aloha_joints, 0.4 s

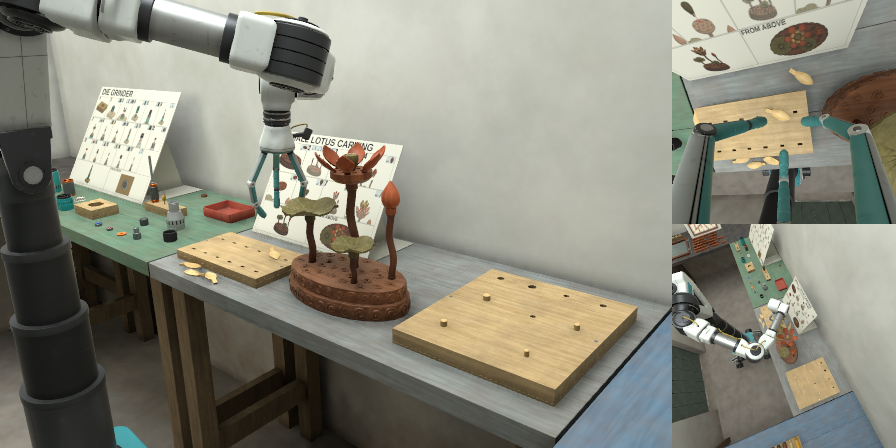R joints 68 42 -87 93 -103 74 -3, 497 -111 146, 1 12 -99, -58 -81 -10, 59, tips 0 -36 200, 31 18 199, -31 18 200. Torso joints 487. Base. Camera -303 -1208 543, 63 71 -31, 74 -68 -4
[1.194, 0.741, -1.515, 1.631, -1.801, 1.292, -0.058, 0.34, 0.000, -0.036, 0.200, 0.031, 0.018, 0.199, -0.031, 0.018, 0.200, 0.487, 0.000, 0.000, 0.000]

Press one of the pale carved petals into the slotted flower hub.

[1.128, 0.606, -1.593, 1.518, -1.930, 1.231, -0.183, 0.34, 0.000, -0.036, 0.200, 0.031, 0.018, 0.199, -0.031, 0.018, 0.200, 0.487, 0.000, 0.000, 0.000]
